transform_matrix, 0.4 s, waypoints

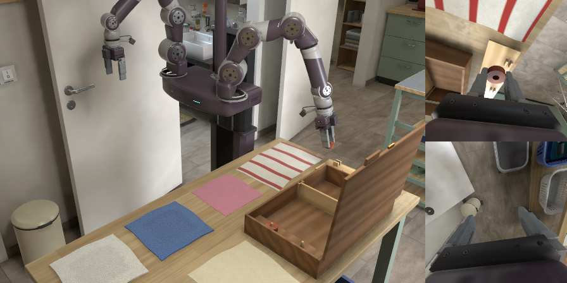R 326 -252 335, 0 0 -100, 0 100 0, 94. L -143 542 128, -5 26 -97, -99 -16 0, 38. Base. Camera 1258 1303 953, -62 -63 -47, -72 70 0
right matrix: -1.000 0.000 0.000 0.326 0.000 1.000 -0.001 -0.252 0.000 -0.001 -1.000 0.335; gripper: 0.094
left matrix: 0.150 -0.988 -0.045 -0.143 -0.954 -0.157 0.255 0.542 -0.259 0.005 -0.966 0.128; gripper: 0.038
base: 0.000 0.000 0.000

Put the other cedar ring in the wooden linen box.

right matrix: -1.000 0.000 0.001 0.323 0.000 1.000 0.000 -0.252 -0.001 0.000 -1.000 0.336
left matrix: 0.151 -0.988 -0.042 -0.145 -0.954 -0.157 0.255 0.542 -0.259 0.002 -0.966 0.128; gripper: 0.028
base: 0.027 0.003 -0.002
